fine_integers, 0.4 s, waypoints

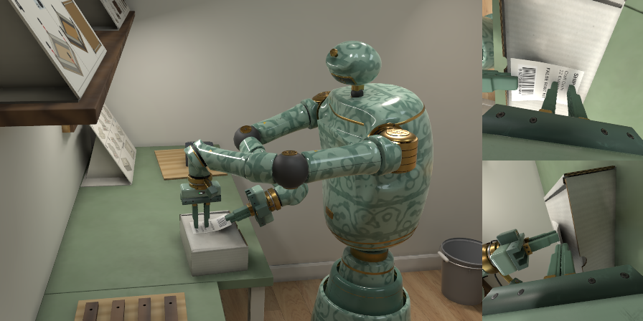R 502 70 95, 94 1 -35, -35 0 -94, 0. L 586 68 88, -2 0 -100, 100 1 -2, 19. Base. Camera 796 1420 766, -22 -92 -33, -97 23 2
50188,6969,9508,-14704,14644,-10016,3,58646,6801,8800,-22070,-22240,215,1898,0,0,0

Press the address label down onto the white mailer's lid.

50152,6986,10041,-14719,14650,-10022,1203,58600,6900,8201,-22510,-22663,-855,1868,-1,1,-1
